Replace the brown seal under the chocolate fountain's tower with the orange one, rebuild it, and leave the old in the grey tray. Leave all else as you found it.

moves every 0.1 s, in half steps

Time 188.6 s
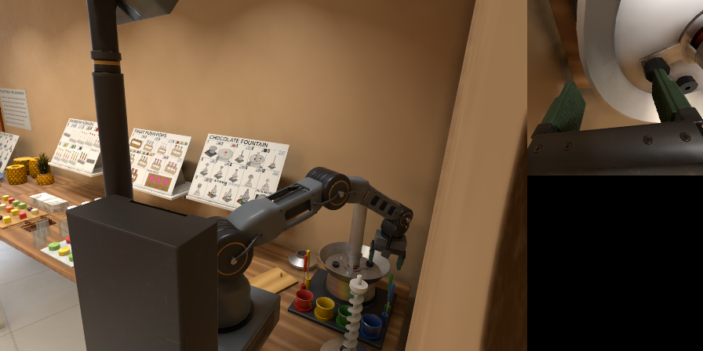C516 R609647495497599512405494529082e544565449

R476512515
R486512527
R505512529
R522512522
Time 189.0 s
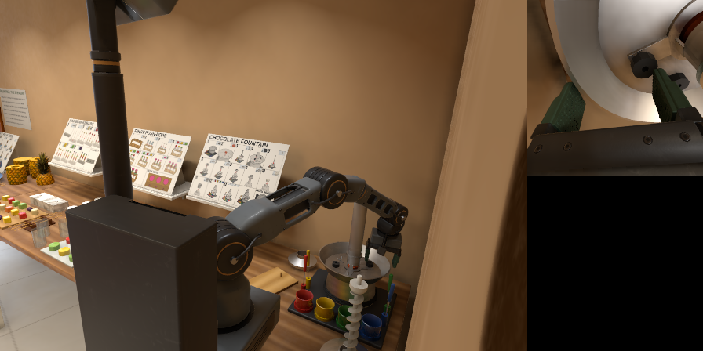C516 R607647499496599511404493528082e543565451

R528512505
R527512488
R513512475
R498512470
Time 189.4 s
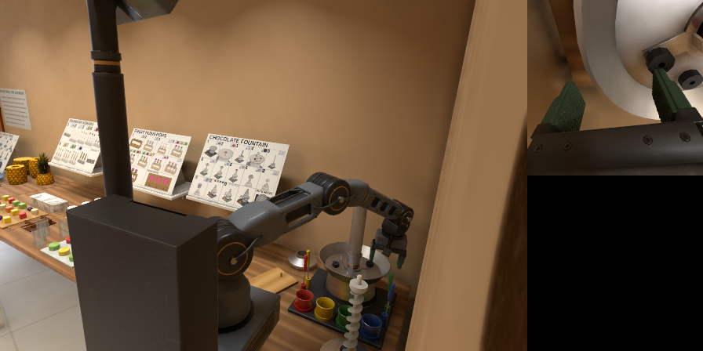C516 R611648497497599512405493529082e545569451

R481512481
R472512495
R476512513
R486512527
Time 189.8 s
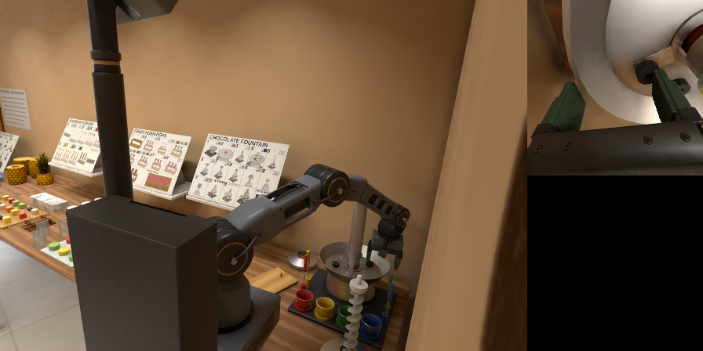C516 R607648496497599512404494529082e543563450

R504514531
R521512524
R528512505
R528512486
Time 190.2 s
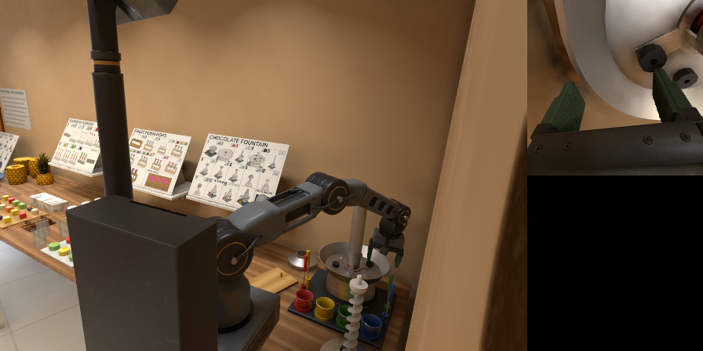C516 R610648499496599511404493528082e544569452

R513512475
R497512472
R481512481
R470512494
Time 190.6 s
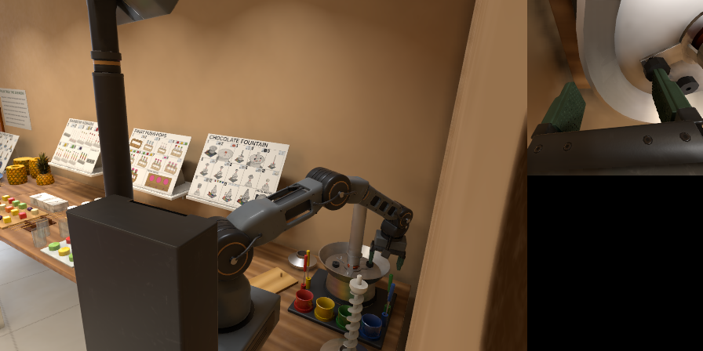C516 R609648495497599512405494529082e544565450

R476512513
R486512527
R505512529
R522512522
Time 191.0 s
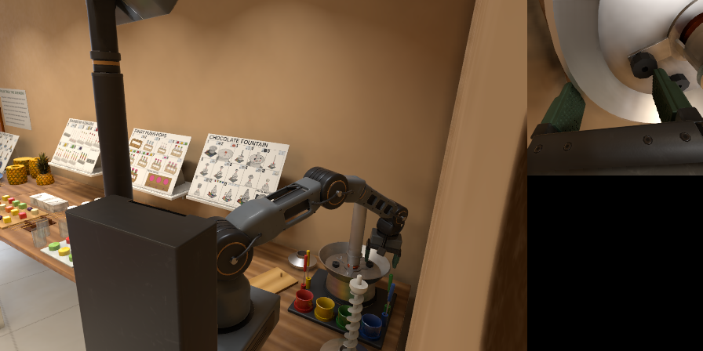C516 R607648499496599511404493528082e543565451

R528512505
R529512489
R517510476
R500510470
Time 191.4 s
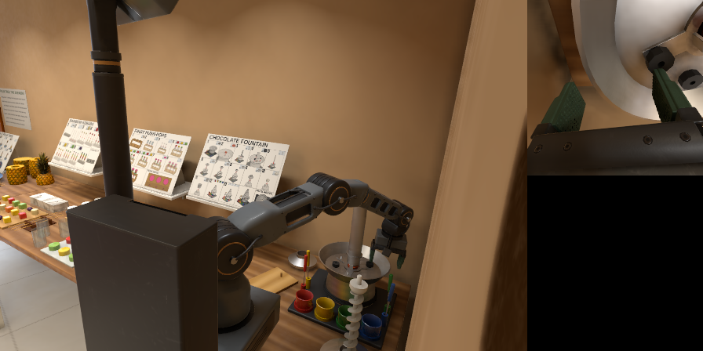C516 R611648497497599512405493529082e545569451

R480512478
R472510490
R477504505
R490496518
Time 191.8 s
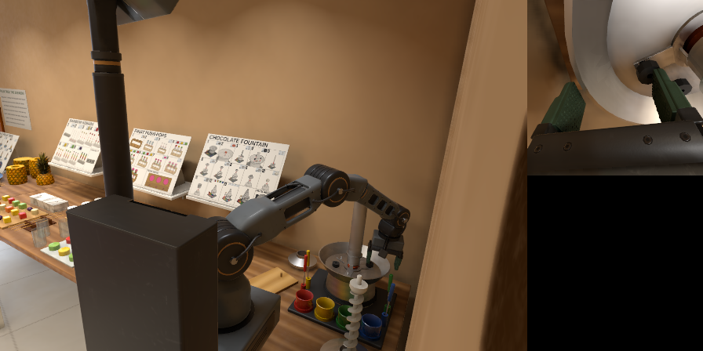C516 R607648496497599512405494529082e543563450

R507488523
R518484521
R515490512
hold
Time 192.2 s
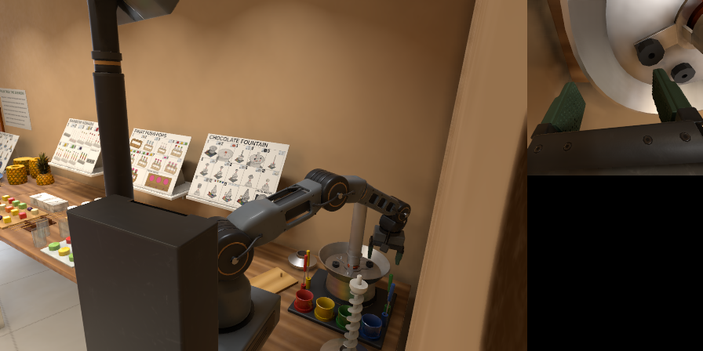C516 R610645500498599511404495529082e544567451

hold
hold
R496488501500486500460
R490476499497470501460
R484472497497456503460
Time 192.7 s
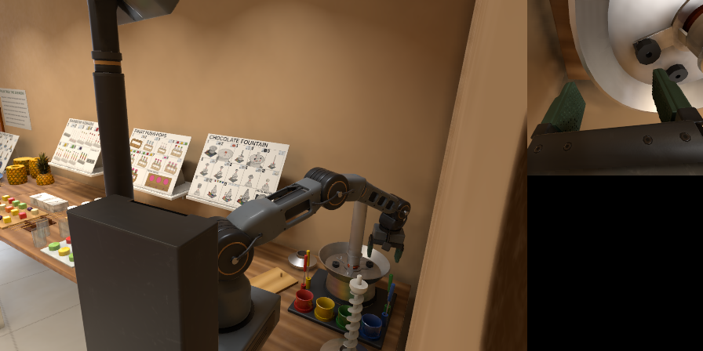C516 R609643500496599510402495519082e543565451

R481478493498446506500
R483484494500440506500
R485488495504440508463
R485494495506440506500
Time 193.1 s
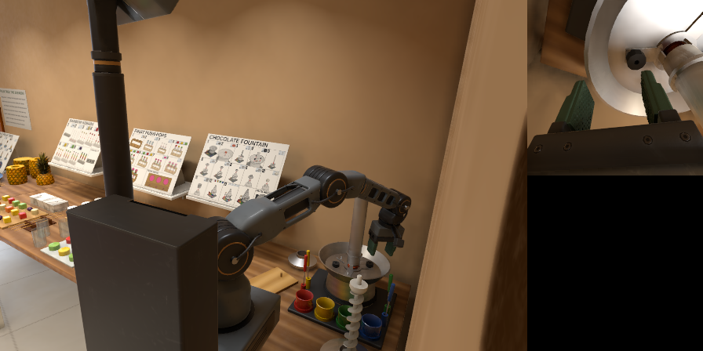C516 R605639499488599508403490477054e543564451

R486496493507438505500
R486498493509440505500
R485500495511440506500
R482504496514440507500
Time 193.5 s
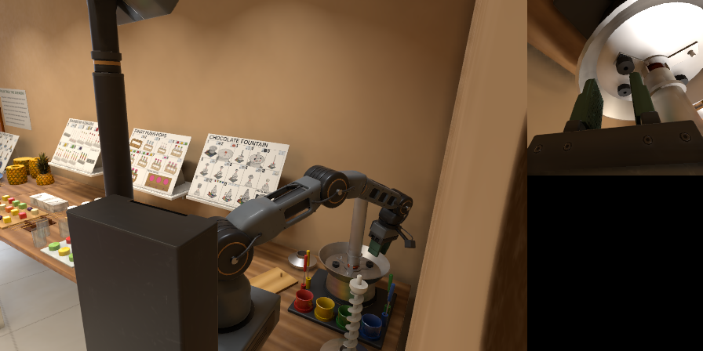C516 R602638497481598507424490436035e543564451

R482506496516440508500
R485508495517442506500
R489514496517446506500
R488522498513460505500
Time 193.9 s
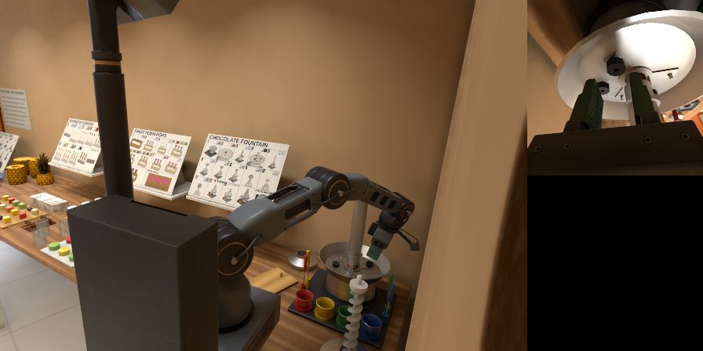C516 R599640496472596509457497410035e544565450

R489530501508476501500
R494522500504490499500
hold
R500500500500500500500
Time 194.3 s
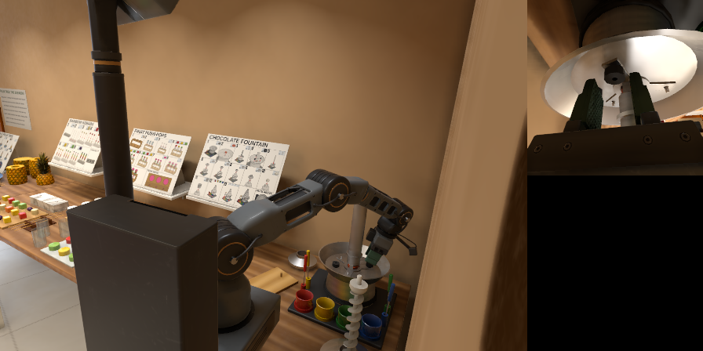C516 R597644496471595510468500405035e544567450

hold
hold
hold
R498510499
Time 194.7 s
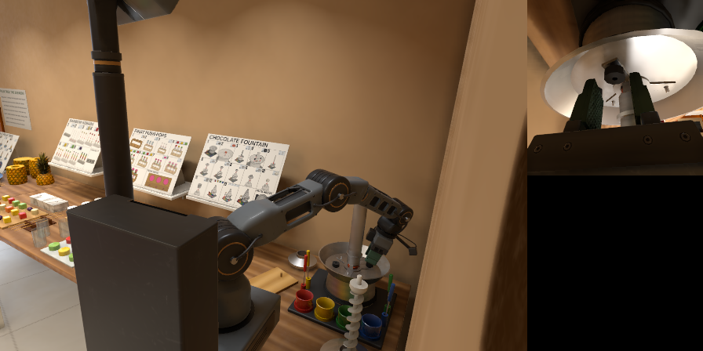C516 R597645496471595510468500405035e544567450

R497520501
R497526501
R497522501
R498514499
